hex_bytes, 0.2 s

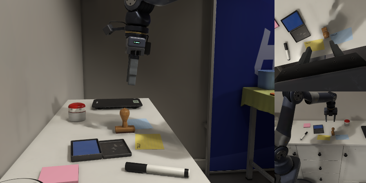R -19 91 786, -12 99 -1, -9 0 100, 62. Camera 261, 0 16 99, 100 0 0

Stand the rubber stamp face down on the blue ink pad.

82890F98F80584381A705
